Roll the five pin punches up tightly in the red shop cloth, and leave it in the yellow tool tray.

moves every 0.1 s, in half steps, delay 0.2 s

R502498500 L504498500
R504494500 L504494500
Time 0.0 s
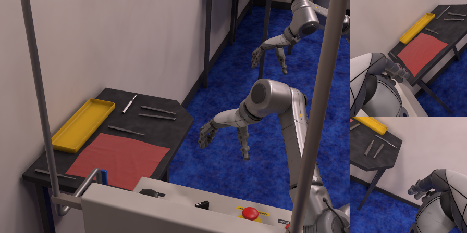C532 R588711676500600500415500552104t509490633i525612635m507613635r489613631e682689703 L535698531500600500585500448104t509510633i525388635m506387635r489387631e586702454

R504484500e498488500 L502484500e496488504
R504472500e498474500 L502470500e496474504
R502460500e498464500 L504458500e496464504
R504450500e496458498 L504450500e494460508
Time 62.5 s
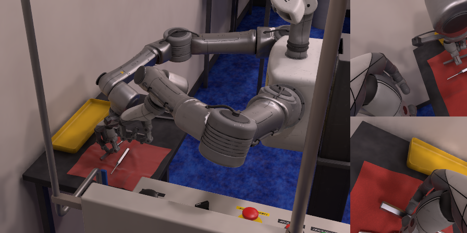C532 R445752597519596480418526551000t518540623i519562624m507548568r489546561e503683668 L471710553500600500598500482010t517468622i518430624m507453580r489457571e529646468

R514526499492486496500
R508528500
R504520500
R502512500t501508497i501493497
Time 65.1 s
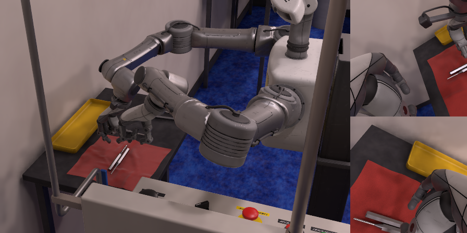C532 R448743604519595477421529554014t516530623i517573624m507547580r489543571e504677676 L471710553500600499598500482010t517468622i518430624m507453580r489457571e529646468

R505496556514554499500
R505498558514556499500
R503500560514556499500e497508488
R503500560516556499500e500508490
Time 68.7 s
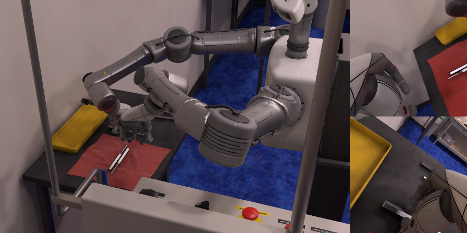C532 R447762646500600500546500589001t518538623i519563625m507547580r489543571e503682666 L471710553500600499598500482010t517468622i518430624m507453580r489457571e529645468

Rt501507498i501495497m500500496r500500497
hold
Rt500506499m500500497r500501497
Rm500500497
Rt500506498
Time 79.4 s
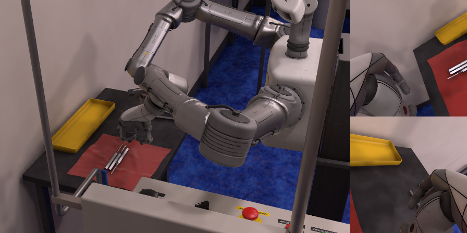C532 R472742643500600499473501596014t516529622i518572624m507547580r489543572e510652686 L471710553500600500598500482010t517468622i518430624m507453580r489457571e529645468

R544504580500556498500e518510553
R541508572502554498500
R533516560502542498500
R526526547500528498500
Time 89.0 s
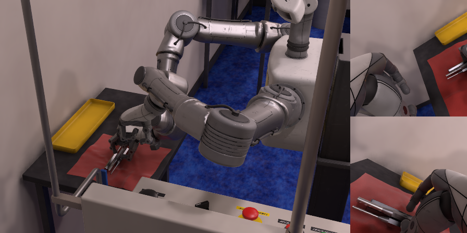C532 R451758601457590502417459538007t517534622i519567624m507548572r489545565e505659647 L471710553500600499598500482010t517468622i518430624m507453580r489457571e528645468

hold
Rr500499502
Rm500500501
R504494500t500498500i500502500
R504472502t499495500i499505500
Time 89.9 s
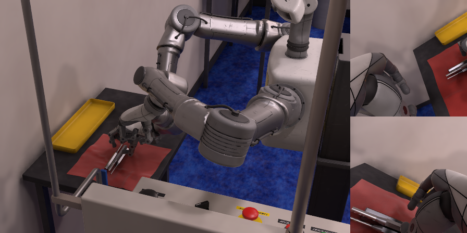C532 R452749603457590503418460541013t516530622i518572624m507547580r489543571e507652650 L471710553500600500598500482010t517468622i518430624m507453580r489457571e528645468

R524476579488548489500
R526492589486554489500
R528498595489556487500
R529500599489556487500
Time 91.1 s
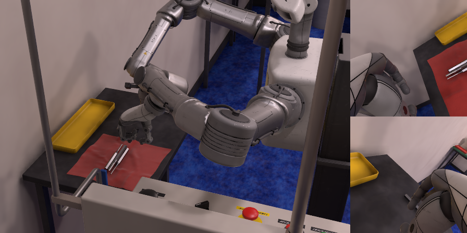C532 R470742661489599508503492600014t516529622i518572624m507547580r489543571e512651694 L471710553500600500598500482010t517468622i518430624m507453580r489457571e529645468

R526506587487550487500
R523514573490540490500
R517524557494528494500
R510534535498516496500
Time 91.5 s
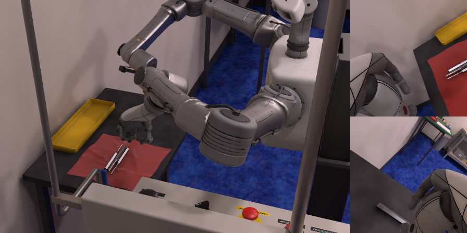C532 R476744679499600501537500593014t516529622i518572624m507547580r489543571e519656709 L471710553500600499598500482010t517468622i518430624m507453580r489457571e529645468

R507540514
R504526504
hold
hold
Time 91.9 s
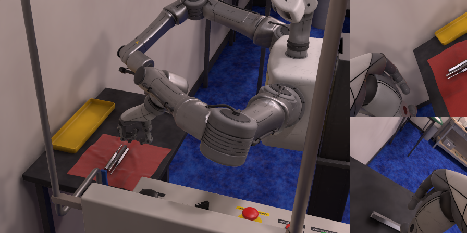C532 R478751683501600500544500590014t516529622i518572624m507547580r489543571e519660712 L471710553500600499598500482010t517468622i518430624m507453580r489457571e529645468

hold
R498514500
R496532500
R496540500500502500500
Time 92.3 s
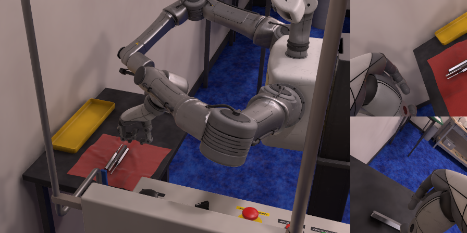C532 R477752683500600500544500590014t516529622i518572624m507547580r489543571e518661712 L471710553500600499598500482010t517468622i518430624m507453580r489457571e529645468

R498540502e490524490
R502532502
R504522500
R502510500
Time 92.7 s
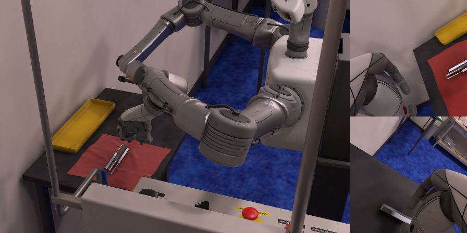C532 R476760683501600500545500589014t516529622i518572624m507547580r489543571e517666710 L471710553500600499598500482010t517468622i518430624m507453580r489457571e529645468

hold
hold
Rt500501500i500498500
Rt501505500i501495500
hold
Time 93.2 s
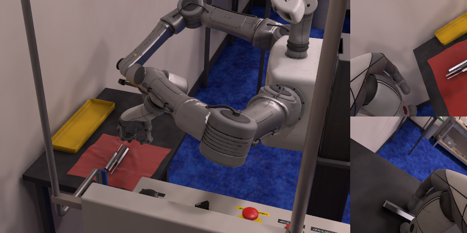C532 R476762683501600500545500589014t516529622i518572624m507547580r489543571e516667709 L471710553500600499598500482010t517468622i518430624m507453580r489457571e529645468

Rt501505500i501495500
Rt500504500i500495500
Rt501504500i500495500
Rt500504500i500495500
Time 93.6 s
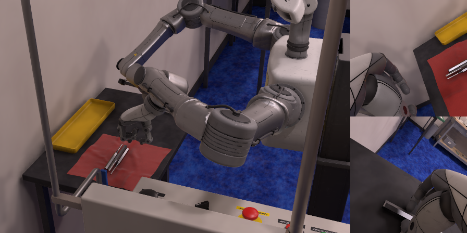C532 R476762683501600500545500589005t517535622i519565624m507547580r489543571e516667709 L471710553500600499598500482010t517468622i518430624m507453580r489457571e529645468

Rt501504500i500501500
Rt500501500i500499499
Rt500503499i501495498m499500499r500500499
Rt500503498i501493497m500500497r500501497
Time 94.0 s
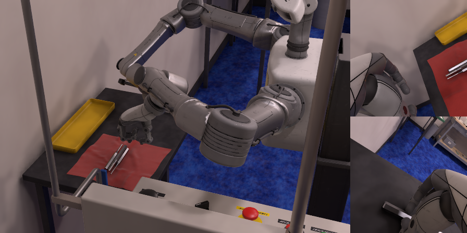C532 R476762683501600500545500589001t518538622i519564624m507547580r489543571e516667709 L471710553500600499598500482010t517468622i518430624m507453580r489457571e529645468

Rt500504499i501494498m500500496r500500497
Rt500504499r500500497
Rt500504499m500500497r500501497
Rt500504499
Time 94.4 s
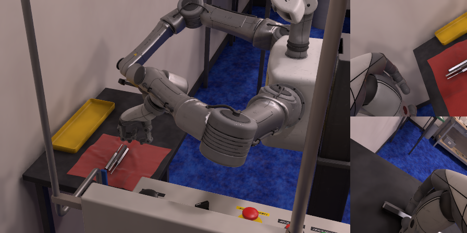C532 R476762683501600500545500589000t518539622i519561623m507547576r489543568e516667709 L471710553500600499598500482010t517468622i518430624m507453580r489457571e529645468

Rt500504499
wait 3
R502494502
R502486502
R502474500t501505498i501495498m500500499
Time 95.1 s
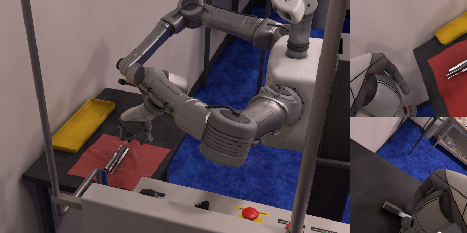C532 R476762683501600500545500589000t518539622i519561623m507547574r489545566e516667710 L471710553500600499598500482010t517468622i518430624m507453580r489457571e529645468

R504466500t501506498r500500499
R504460502t501507497i501494497m500501498r500500498
R502460502
R502474500t501509497i501492497m500501497r500501498
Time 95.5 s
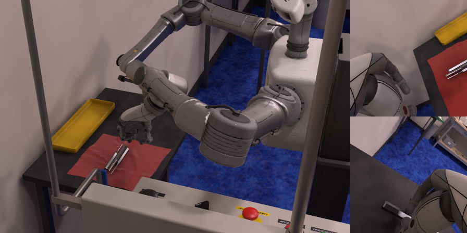C532 R476757683500600500545500589000t518539622i519561624m507547573r489545565e518663711 L471710553500600499598500482010t517468622i518430624m507453580r489457571e529645468

hold
Rt501510497i502491496m500500497r500501498
R502498502t501511496i502490495r500501498
R502494502
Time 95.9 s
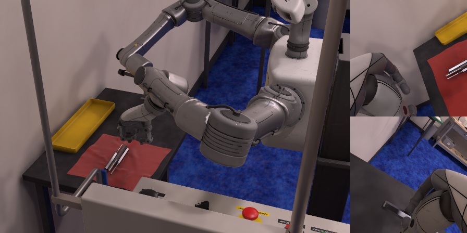C532 R476752683500600500545500589000t518539622i519561624m507548570r489546563e518661711 L471710553500600499598500482010t517468622i518430624m507453580r489457571e529645468

R500472498
R498452490498498500500
R492452466494482498500
R483464441490466496500
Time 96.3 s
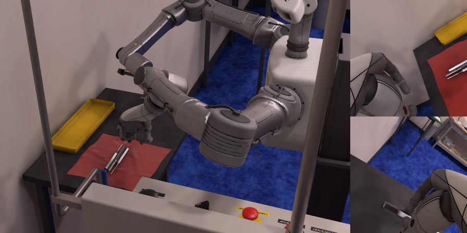C532 R476750683501600500545500589000t518539623i519561624m507548569r489547561e518660711 L471710553500600499598500482010t517468622i518430624m507453580r489457571e529645468

R474480421488454493500
R468490408486448493500
R466496404486446493500
R467498402484446493500
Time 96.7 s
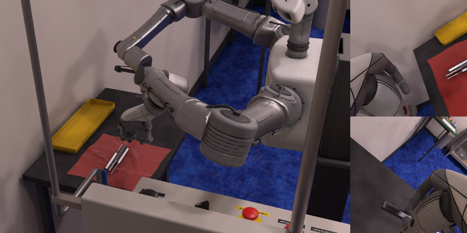C532 R471742668506600493519506598000t518539623i519561624m507548569r489547561e515656702 L471710553500600499598500482010t517468622i518430624m507453580r489457571e529645468

R467498400484446493500
R467498398484446493500
R465500398484444493500e479510439
R465500398484444493500
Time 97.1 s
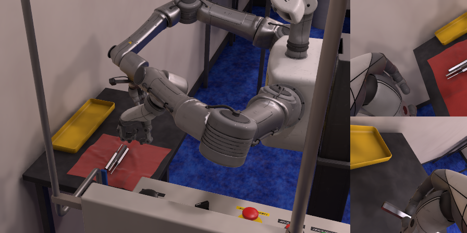C532 R464742647516598487480516597000t518539623i519561624m507548569r489547561e509658690 L471710553500600499598500482010t517468622i518430624m507453580r489457571e529645468

R465498398484446495500
R465498398482446495500
R465498400482446493500
R467500402482446493500
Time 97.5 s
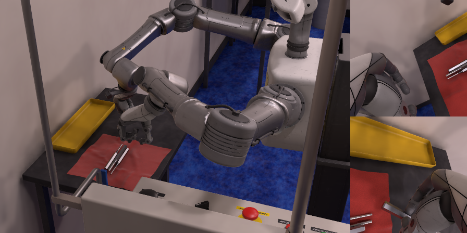C532 R456742624528595486444528578000t518539623i519561624m507548569r489547561e505661677 L471710553500600499598500482010t517468622i518430624m507453580r489457571e529645468

R470506410484446495500
R476514423484450495500
R481530439488468497500
R488546457494484500500
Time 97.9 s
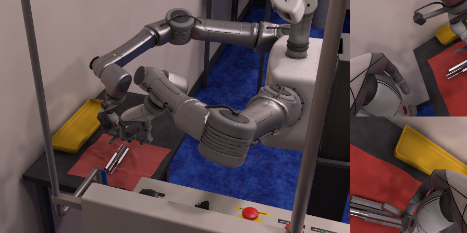C532 R449743604540591489421540546000t518539623i519561624m507548569r489547561e503669663 L471710553500600499598500482010t517468622i518430624m507453580r489457571e529645468

R495546478496494502500
R500538494
R502522502
hold
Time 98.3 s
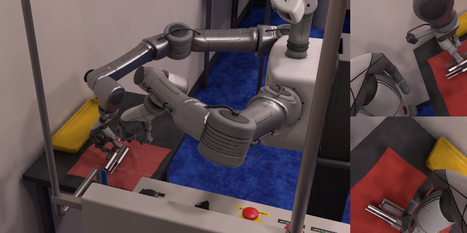C532 R446751596543590491417543535000t518539623i519561624m507548569r489547561e503675657 L471710553500600499598500482010t517468622i518430624m507453580r489457571e529645468

hold
hold
R504506502
R504514504
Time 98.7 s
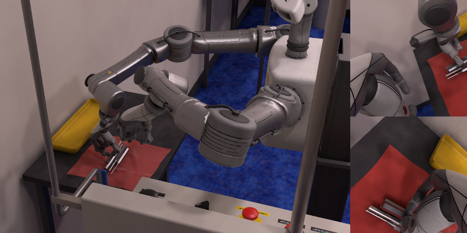C532 R446754596542590490416543535000t518539623i519561624m507548569r489547561e503677657 L471710553500600499598500482010t517468622i518430624m507453580r489457571e529645468

R504514504
R502508502
R502504500
Rt501508497i501492497m500500499
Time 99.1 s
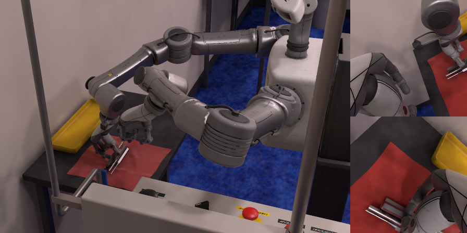C532 R446757596542590490417543535000t518539623i519561624m507548569r489547561e503679657 L471710553500600499598500482010t517468622i518430624m507453580r489457571e529645468

R504498502t500503499i500497499
Rt500499500i500501500m500500501
Rm500500501
Rt500499500i500501500
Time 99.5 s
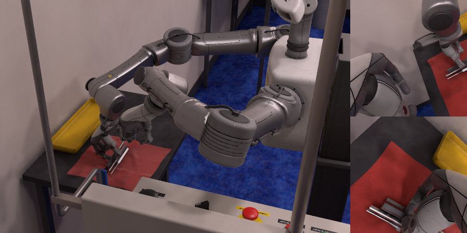C532 R446758596542590490416543535000t518539623i519562625m507548568r489547561e503679657 L471710553500600499598500482010t517468622i518430624m507453580r489457571e529645468

Rt500498500i500501500
Rt499496500i499504500m500500502r500499502
Ri500504500
R502498502m500499504r500499504
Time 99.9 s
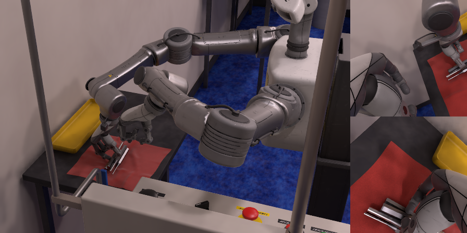C532 R446757596542590490416543535002t517538623i519563625m507548569r489547561e503679657 L471710553500600499598500482010t517468622i518430624m507453580r489457571e529645468

Ri500501499m500499506r500499505
Rm500500506r500499506
Rm499500506r500499505
Rm499500502r500499504
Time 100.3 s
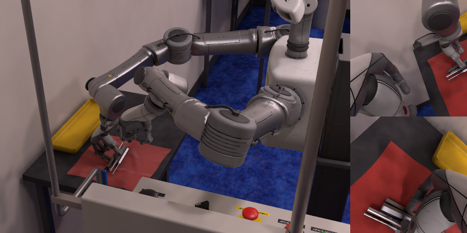C532 R446758596542590490416543535006t517535623i519567624m507547576r489545567e503679657 L471710553500600499598500482010t517468622i518430624m507453580r489457571e529645468

Rm500500502
Rm500500502
R504494502
R504482502
R502464504t500498500i500501500 L500500504
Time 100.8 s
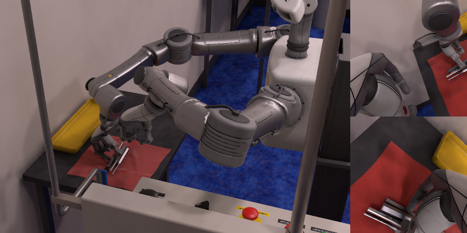C532 R446758596542590490416543535006t517535623i518567624m507547579r489544571e503679657 L471710553500600499598500482010t517468622i518430624m507453580r489457571e529645468

R497448512500498504500t499497500i499503500 L483510515500504500500
R493440526502496508500 L463524528500508500500
R484454551503492518500 L436540545500512500500
R476476575503488528500 L417552556500516502500
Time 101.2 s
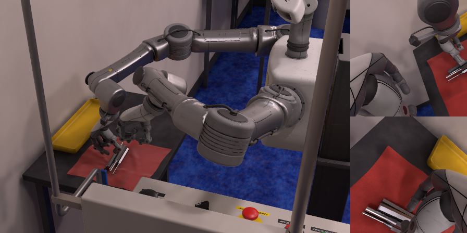C532 R446749598540591490415540534009t517533623i518569624m507547580r489544571e503672661 L468712555500600499598500480010t517468622i518430624m507453580r489457571e523645471

R474490587502486532500 L409560564500518502500
R474496587504486534500 L407562564502518502500e413522566
R476498581504486532500 L407562564502518502500
R481500571505486528500 L407560562502518502500
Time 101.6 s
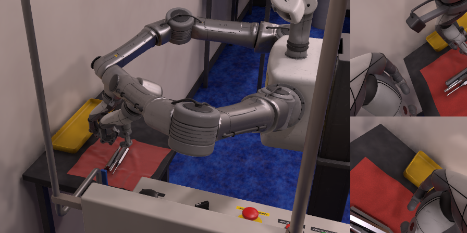C532 R439745614520598496406521527011t517532623i518570624m507547580r489544571e505664678 L450724567501600499595499468010t517468622i518430624m507453580r489457571e505648484

R485514555503490520500 L405560562502518504500
R490526538501494512500 L409560562502518504500
R497532518 L421562552502516504500
R500526506500500502500 L438560541502512504500
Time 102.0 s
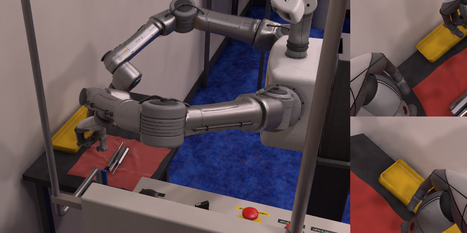C532 R434747628502600500402502519011t517532623i518570624m507547580r489544571e508663688 L429738580501600499589498455010t517468622i518430624m507453580r489457571e489658499

R502514500 L465552524
L488544509e483526525
L498524502
hold
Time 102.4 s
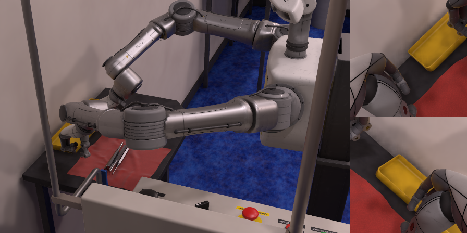C532 R433752629501600500402501518011t517532623i518570624m507547580r489544571e507666688 L418750588501600499586499449010t517468622i518430624m507453580r489457571e483666508

L502498502
hold
R502502500 L502500500
R502514498500494502500 L500512496500494500500
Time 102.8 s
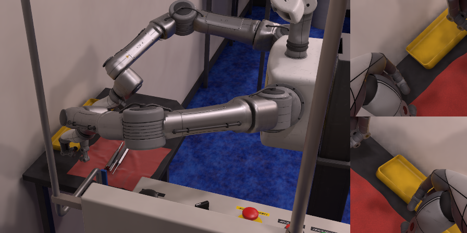C532 R433752629501600500402501518011t517532623i518570624m507547580r489544571e507666688 L418753588500600499586500449010t517468622i518430624m507453580r489457571e482667508

R500528494500488502500 L496526490500488500500
R500536494500488500500 L496536490500488500500
R500536494500492500500 L498538492500490500500
R500530498500496500500 L500532498
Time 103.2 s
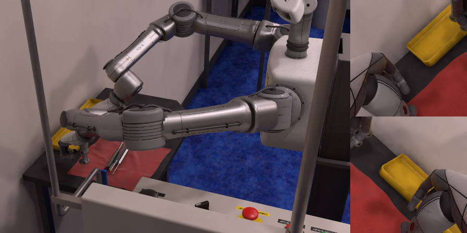C532 R433756628500600500401500514011t517532623i518570624m507547580r489544571e507668688 L417756587500600500588500453010t517468622i518430624m507453580r489457571e482668509

R502520500 L502520502
R504510502 L504508500
Rt500502499i500498500 Lt500498500i500502500
R506502500t500504499i500498500 L506502498t500497499i500502499
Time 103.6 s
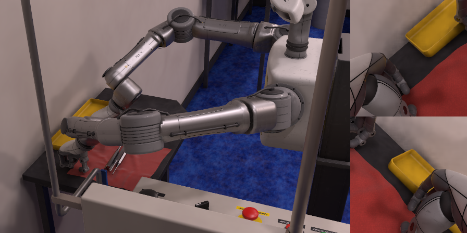C532 R432762627500600500401500510011t517532623i518570623m507547580r489544571e506673687 L416763586500600500590500456010t517468622i518431623m507453580r489457571e481671510

R508502500t501510497i501492497m500500498r500500498 L506502498t501491497i502508497m500500498r500500498
R510502500t502517494i503485493m500500496r500500497 L508502498t502483494i503515493m500500496r500500497
R508500500t501517494i503484493r500500497 L508500498t502478491i504520490r500500497
R508498500t501516494i503485493m500500497r500500497 L510496498t502482493i503516492m500500497r500500497
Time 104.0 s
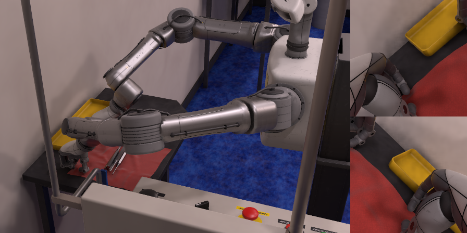C532 R433763627500600500400500510001t518538621i519565622m507547579r489544570e506673687 L417763586500600500590500457002t518462621i519436621m507453578r489456570e481671510

R510496500t498494504i498506505m500500504r500500503 L510496498t501484494i503514494m500500497r500500497
R510496500t499497504i498503505 L508496498t501484494i503514494m500500497r500500497
Rt500499503i499502504 L508498498t501483493i503516492m500500497r500499497
R506498502t500502501i500498502r500500501 Lt501482492i503517491m500500497r500499497
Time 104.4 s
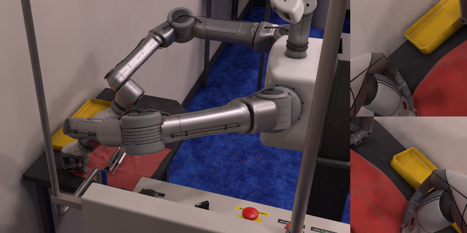C532 R435763627500600500401500510000t519546619i521557620m507547576r489544568e506672688 L418763585500600500590500457000t519455619i520442619m507453575r489456567e482671509

R506500502t500504500i500497501 L504500500t502482492m500500497r500499497
Rt501504500i500496500 Lt501481492i503518490m500500497r500499497
Rt501505500i500496500 Lt502480490m500499498
Rt501505500i501496500 Lt502480490i503519488m500499498r500499498
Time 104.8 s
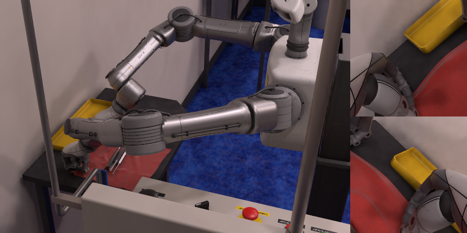C532 R435763627500600500400500510000t519545622i519558623m507547580r489544571e507672688 L419763585500600500590500457000t519455621i521442621m507453570r489455562e482671508

Ri501496500 Lt502479490m500498499r500499499
Ri501495499 Lt502479489
Lt502479489
Rt501508496i501493496m500500499 Lt502479489
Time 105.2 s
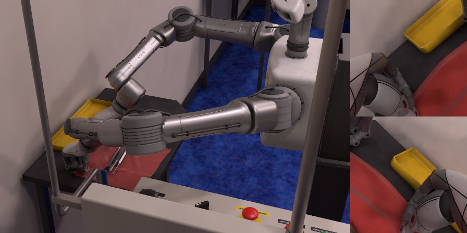C532 R435762627500600500401500510000t519546624i520558625m507547580r489544571e507672688 L419763585500600500590500457000t519455621i520443622m507452568r489454560e482671508

Rt502517492i502485491m500500497r500500497 Lt502479489
R504494500t503525486i504478485m500500496 Lt502479489
R504484500t504526485i504477484 Lt502479489
R502482500t502516490i502483488m500500499 Lt502479489
R502486500t499498498i500500497m500500502r500500502 Lt502479489
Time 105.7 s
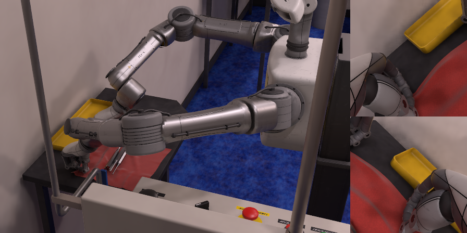C532 R436761627500600500401500510000t519548623i520557624m507547577r489544569e507671688 L419763585500600500590500456000t519455621i520443622m507451568r489454560e482671508

R500492500t497486500i498512499r500500503 Lt502479489
R496496502t498485501i498513501m500500502 Lt502479489
R498500502t498488501m500500502 Lt502479489
R500502502 Lt502479489
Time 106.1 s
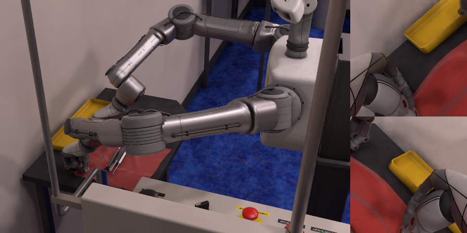C532 R435759627500600500401500510003t517537622i519566623m507547578r489544571e507670688 L419763585500600500590500457000t519455621i520443622m507451568r489454560e482671508

R502504502 Lt502479489
R502504502 Lt502479489
R502506502 Lt502479489
R504508500 Lt502479489
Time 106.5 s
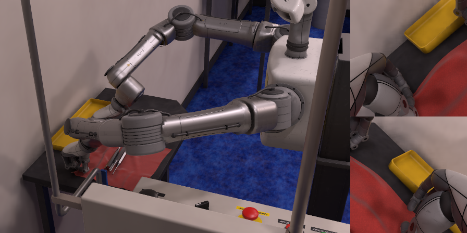C532 R435761627500600500401500510010t517532622i518570624m507547580r489544571e507671688 L419763585500600500590500456000t519455621i520443622m507451568r489454560e482671508

R504510500 Lt502479489
R502508500 Lt502479489
R502504502 Lt502479489
Rt500502500i500499500 Lt502479489
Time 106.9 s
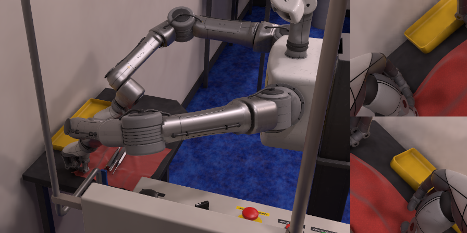C532 R435762627500600500401500510010t517532622i518569623m507547580r489544571e506672688 L419763585500600500590500457000t519455621i520443622m507451568r489454560e482671508

R506502502t500504499i500497499 Lt502479489
R508502500t501509497i502491497m500500498r500500497 Lt502479489
R510502500t502517494i503484493m500500496 Lt502479489
R508500500t502522492i504480490r500500497 Lt502479489
R508498500t501518493i503484492m500500497r500500497 Lt502479489
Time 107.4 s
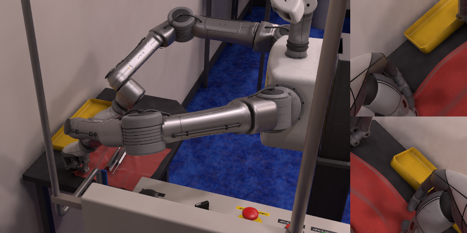C532 R435763627500600500401500510001t518538621i519563621m507547579r489544570e507672688 L419763585500600500590500457000t519455621i520443622m507451568r489454560e482671508

R508496500t500512496i502489496m500500497r500500497 Lt502479489
R508496500t499495504i499505505m500500505r500500504 Lt502479489
R508498500t499498504i499502505 Lt502479489
Rt500500502i500500503 Lt502479489
